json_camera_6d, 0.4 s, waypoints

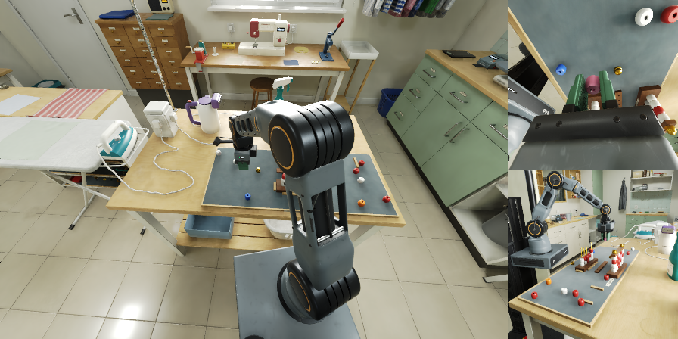R -41 -23 725, -1 63 78, 6 -77 63, 22. Base. Camera 672, 0 -63 -77
{"arm": {"position": [-0.041, -0.023, 0.725], "rotation": [-0.998, -0.055, 0.034, 0.064, -0.775, 0.629], "gripper": 0.022}, "base": [0.000, 0.000, 0.000]}

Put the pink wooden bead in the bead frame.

{"arm": {"position": [0.115, -0.028, 0.673], "rotation": [-0.998, -0.051, 0.039, 0.064, -0.773, 0.631], "gripper": 0.000}, "base": [0.000, 0.000, 0.000]}
